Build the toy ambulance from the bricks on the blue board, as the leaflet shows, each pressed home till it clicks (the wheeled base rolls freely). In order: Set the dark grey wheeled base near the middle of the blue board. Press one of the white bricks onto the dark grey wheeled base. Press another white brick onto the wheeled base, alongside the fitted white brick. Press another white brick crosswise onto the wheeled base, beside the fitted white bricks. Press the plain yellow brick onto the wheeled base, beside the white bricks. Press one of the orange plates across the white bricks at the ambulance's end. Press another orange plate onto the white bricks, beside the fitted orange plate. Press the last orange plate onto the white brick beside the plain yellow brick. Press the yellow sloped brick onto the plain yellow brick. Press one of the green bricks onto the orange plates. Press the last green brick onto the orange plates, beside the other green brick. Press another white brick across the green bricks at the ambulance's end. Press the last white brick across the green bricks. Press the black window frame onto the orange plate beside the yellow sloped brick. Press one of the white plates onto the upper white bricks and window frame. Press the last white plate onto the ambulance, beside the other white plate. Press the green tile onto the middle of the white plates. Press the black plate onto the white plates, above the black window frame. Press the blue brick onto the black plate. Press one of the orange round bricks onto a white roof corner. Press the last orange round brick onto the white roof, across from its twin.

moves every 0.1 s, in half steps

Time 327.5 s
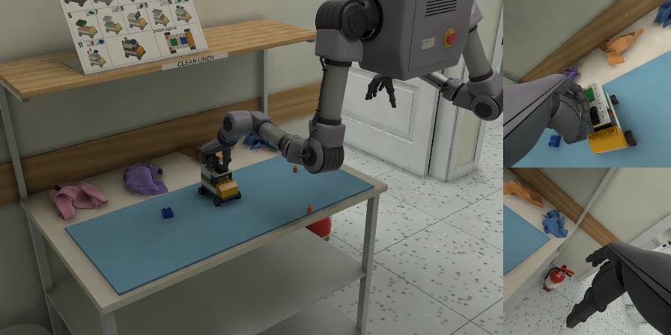C527 R618677735500600500440500580096t515488623i526605624m505606625r484606622l460602603e684652658 L472708657501600499574499432000t516459606i521448606m505456571r489460563l473462557e546660583

L499490504502500502500t500498500i500501501m500500497r500500497l500500498
L498484502t499505503i500495503m500500504r500500503l500501503
L498482500500500500500
Lr500500504
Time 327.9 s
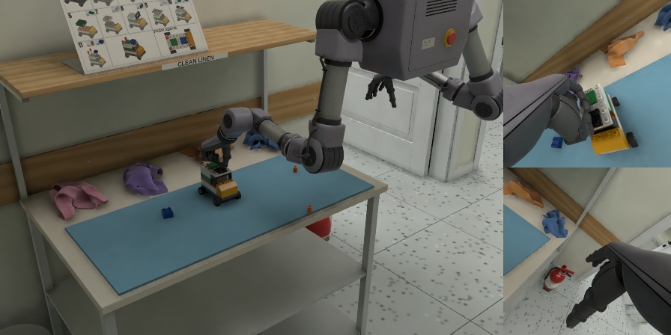C527 R618677735500600500440500580096t515488623i526605624m505606625r484606622l460602603e684652658 L472705657500600500574500432000t515462608i522444609m505456574r489460565l473463559e546660582

Lt500502500m500500501
hold
L500498500t501500500i500501500
L500488500
L500480500t500499500
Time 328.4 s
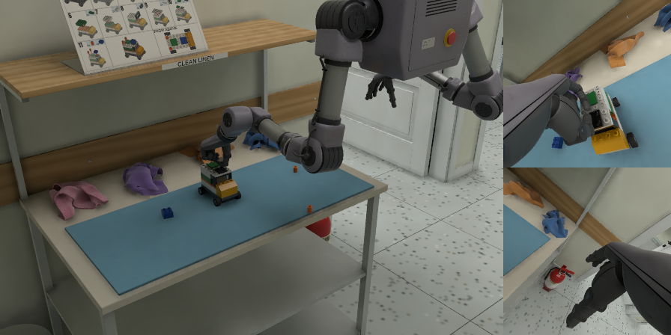C527 R618677735500600500440500580096t515488623i526605624m505606625r484606622l460602603e684652658 L472704657500600500574500432000t516463608i522444610m505456574r489460566l473463560e545660583

L500476500
L500476500
L500484500
hold
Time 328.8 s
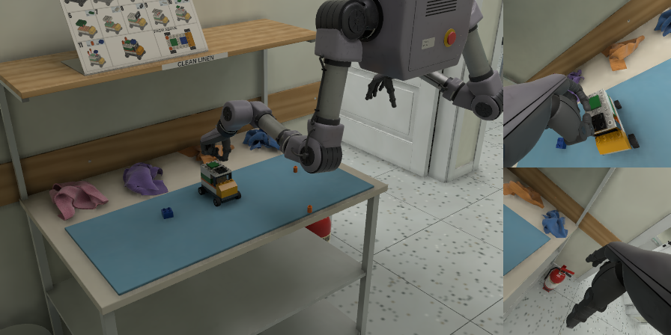C527 R618677735500600500440500580096t515488623i526605624m505606625r484606622l460602603e684652658 L472700657500600500574500432000t515463608i522445609m505456574r489460566l473463560e545660582

hold
hold
Lt500502503i500497504m500500502
Lt499511510i501485513m500498516
Lt499530516i503466516m500485536
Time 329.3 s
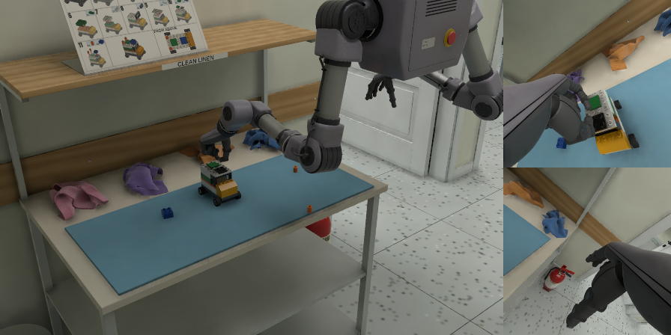C527 R618677735500600500440500580096t515488623i526605624m505606625r484606622l460602603e684652658 L472699657500600500574500432009t515469615i522435619m505456584r489460566l473463560e545660582

Lt500542512i503460511m500453546
Lt501535505i503467502m500442533
Lt501521499m500458514
Lt500509498i501494498m500477501
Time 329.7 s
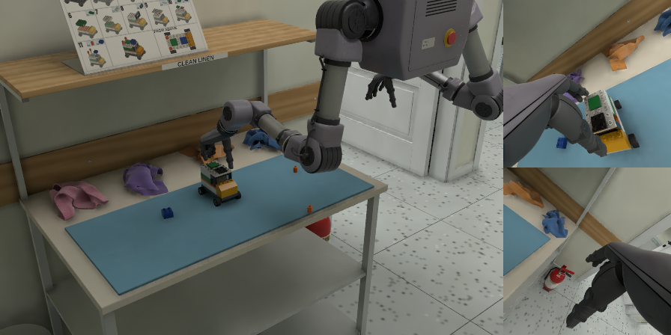C527 R618677735500600500440500580096t515488623i526605624m505606625r484606622l460602603e684652658 L472699657500600500574500432096t515509624i526397625m505400626r489460566l473463560e545660582

Lt500504499
hold
hold
L487492492500504500500i500499500m500501500
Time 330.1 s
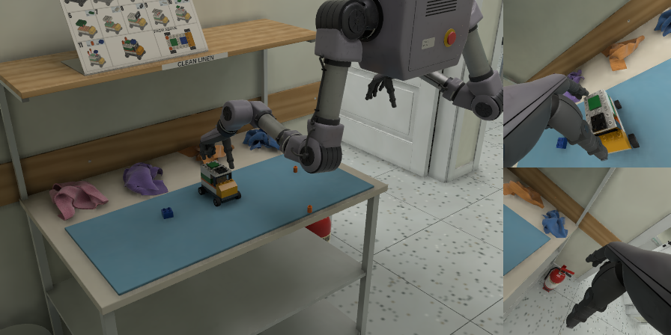C527 R618677735500600500440500580096t515488623i526605624m505606625r484606622l460602603e684652658 L472699657500600500574500432096t515512623i526397625m505394625r489460566l473463560e545660582

L469486480500508500500t500496501i500503500m500505500
L444490462500514500500t500493501i499506500m500508500
L426500450500520500500t500490501i499509500m500510500
L413512440500524500500t500490500i499509499m500510500
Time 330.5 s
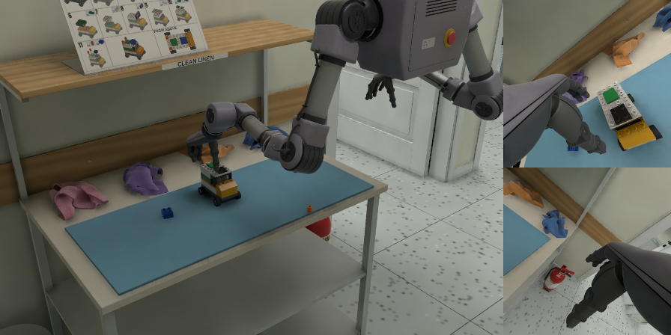C527 R618677735500600500440500580096t515488623i526605624m505606625r484606622l460602603e684652658 L462698651500600500567499426087t515505624i525404626m505402625r489460566l473463560e531654572

L406518437500526500500t500490500i499510500m500511500
L404526434500528500500t500489500i499510500m500511500
L406532437502526500500t500489500i499506500m500511500
L411540440502524500500t500494500i500505500m500505500
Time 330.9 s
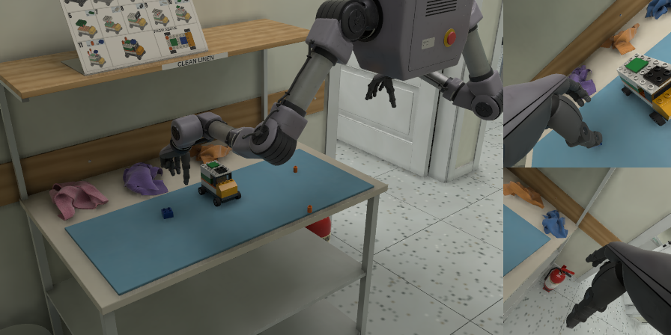C527 R618677735500600500440500580096t515488623i526605624m505606625r484606622l460602603e684652658 L440704636500600500550499413059t515490624i524416625m505417625r489460566l473463560e513642562

L415548442502522500500t500496500i500504500m500505500
L429554453500518502500t500498500i500502500m500501500
L447556464500514502500t501486499i499507500m500507499r500500499l500499498
L473548481500510500500t500498500i500501500m500501500r500500501l500499500
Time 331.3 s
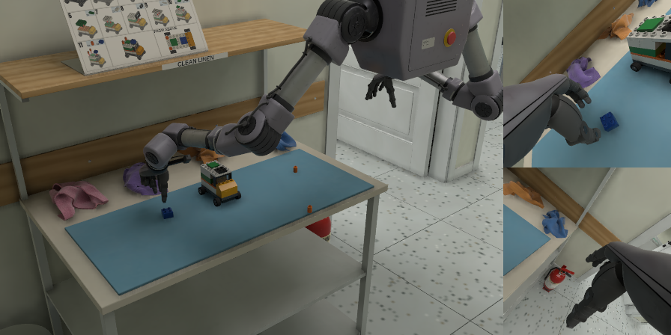C527 R618677735500600500440500580096t515488623i526605624m505606625r484606622l460602603e684652658 L428714628500600500540500408051t515486624i523420625m505420625r489460566l473463559e504639570

L485538491t500493500i500504500m500504500r500500499
L496522497t499505501i500498500m500498501r500500501l500500501
hold
Lt500504500
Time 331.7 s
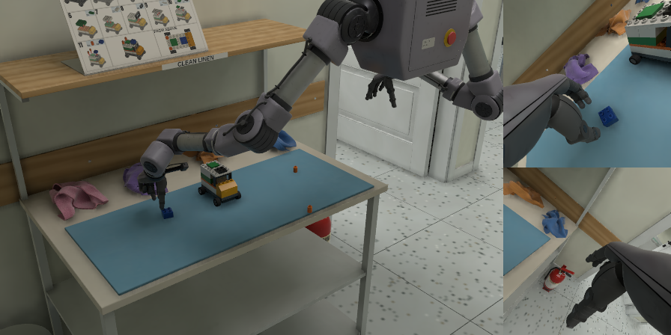C527 R618677735500600500440500580096t515488623i526605624m505606625r484606622l460602603e684652658 L426719627500600500538500407049t515485625i523421625m505421626r489460566l473462560e502640575

hold
L502500502
L509508506
L521516510
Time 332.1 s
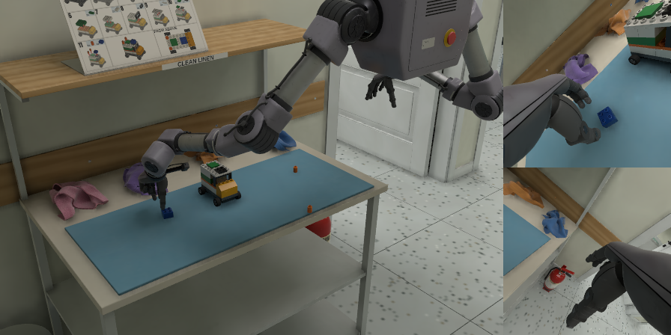C527 R618677735500600500440500580096t515488623i526605624m505606625r484606622l460602603e684652658 L427720627500600500538500407050t515486624i523421625m505421626r489460566l473462560e503640575

L525524510500502500500
L521530508
L513532506
L509530506
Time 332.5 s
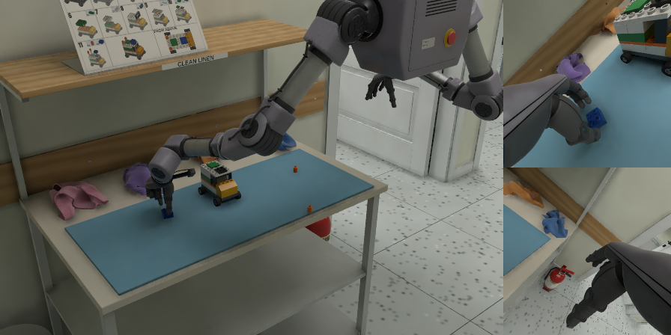C527 R618677735500600500440500580096t515488623i526605624m505606625r484606622l460602603e684652658 L431725629500600500537500407050t515486624i523421625m505421626r489460566l473462560e505643577

L504526503
L500518500
L500510500
hold
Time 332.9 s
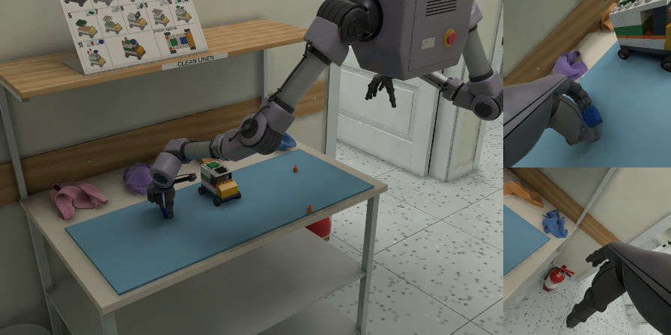C527 R618677735500600500440500580096t515488623i526605624m505606625r484606622l460602603e684652658 L432729629500600500537500407050t515486624i523421625m505421626r489460566l473462560e505644580

hold
L500500500
Lt500498500i500502500m500502500
L498500500t500494500i500505500m500506500
Lt500491500i499508500m500509500
L498500500t500489500i499510500m500511500
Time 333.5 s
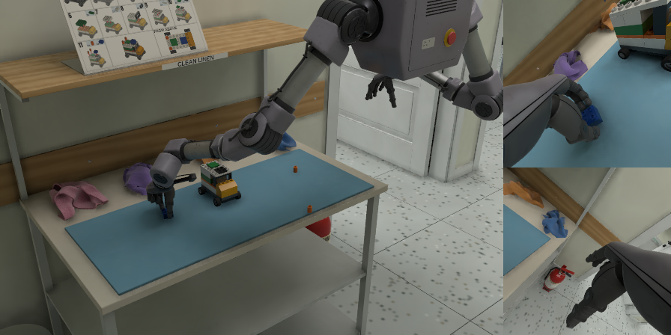C527 R618677735500600500440500580096t515488623i526605624m505606625r484606622l460602603e684652658 L431729629500600500537500407044t515482625i523424625m505424626r489460566l473462560e505644580

Lt500489500i499511500m500511500
Lt500489500i499511500m500506500
L500496500t500499500i500501500m500502499
L500484498t501486495i500506497m500507496r500500498l500500499
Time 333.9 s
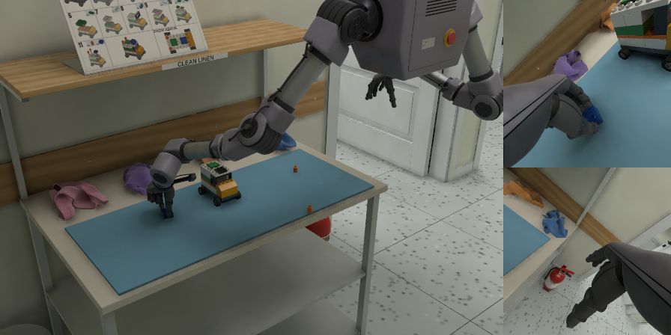C527 R618677735500600500440500580096t515488623i526605624m505606625r484606622l460602603e684652658 L431729629500600500537500407028t515476626i522433626m505432626r489460566l473462560e505644580

L504466501t503472489i499512495m500514493r500500497l500500497
L509440506500498500500t504463484i499517494m500518492
L518420511m500517493r500500497
L533412520500496500500t504465486i499518495m500518493r500500497l500500498
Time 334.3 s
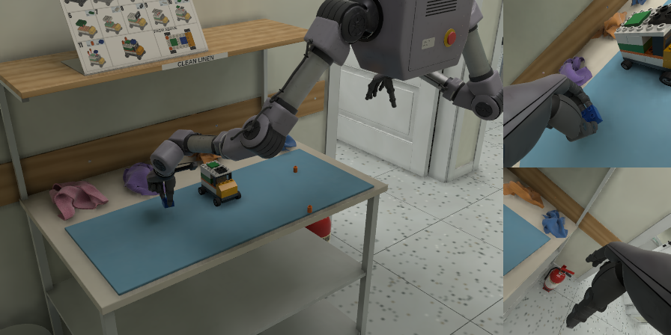C527 R618677735500600500440500580096t515488623i526605624m505606625r484606622l460602603e684652658 L433718630500600500538500408025t515473624i522433625m505433625r489460563l473462557e507642570

L547414531500492500500l500500498
L564426542500490500500t504466486i499518494r500500497l500500498
L574438550500488498500l500500498
L584450555500486498500m500518492r500499497l500499498
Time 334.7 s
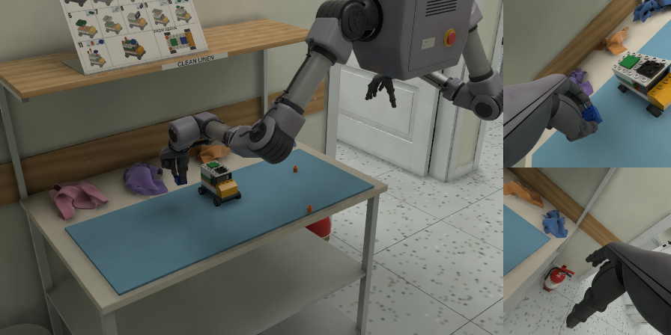C527 R618677735500600500440501580096t515488623i526605624m505606625r484606622l460602603e684652658 L443703636499600499543500410026t515473624i522433625m505433625r489460560l473462555e512640560

L586464556502486498500
L589478558502486500500r500499498l500499498
L588490556500486500500
L578498552500488500500
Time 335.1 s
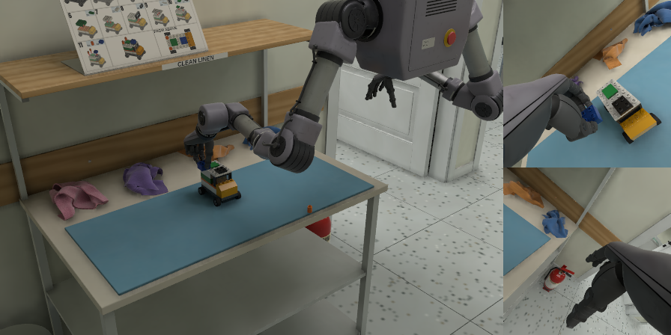C527 R618677735501600500440501580096t515488623i526605624m505606625r484606622l460602603e684652658 L463697649499600500553500415025t515473624i522433625m505433625r488459557l472461552e527651566

L563506544500490500500r500499499l500499499
L543514530500494500500
L529518519498496498500
L513514508
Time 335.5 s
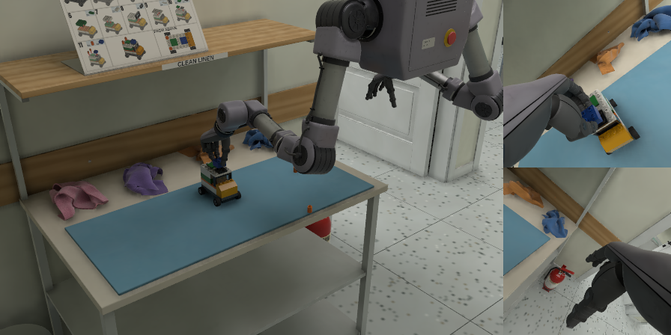C527 R618677735501600500440500580096t515488623i526605624m505606625r484606622l460602603e684652658 L473699656500600500558500418025t515473624i522433625m505433625r488458556l472460551e540658576

hold
hold
hold
Lt505465486r500499500l501503502
hold
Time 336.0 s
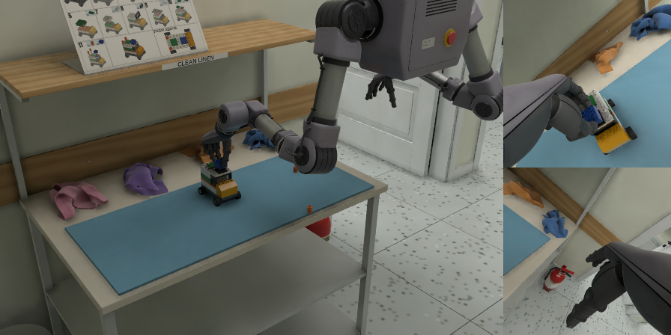C527 R618677735500600500440500580096t515488623i526605624m505606625r484606622l460602603e684652658 L474699656500600500558499418025t515473624i522433625m505433625r488457556l473462552e541658577

Ll501503502
Ll500501502
hold
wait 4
L500502500502502500500
